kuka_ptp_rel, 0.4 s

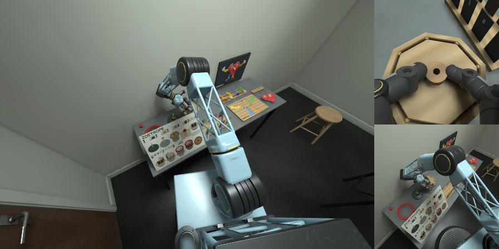R joints -11 61 15 79 -58 80 -125, 787 59 125, -5 -76 -64, -100 5 2, 24, tips 0 -25 175, 30 98 175, 0 22 176, -30 98 175. Torso joints 555. Camera 14 193 917, 59 -8 -81, -14 -99 0

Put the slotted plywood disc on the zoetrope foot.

PTP_REL {A1 -5.19, A2 -3.16, A3 1.64, A4 2.34, A5 0.48, A6 2.06, A7 0.51}
GRIP(9.1)
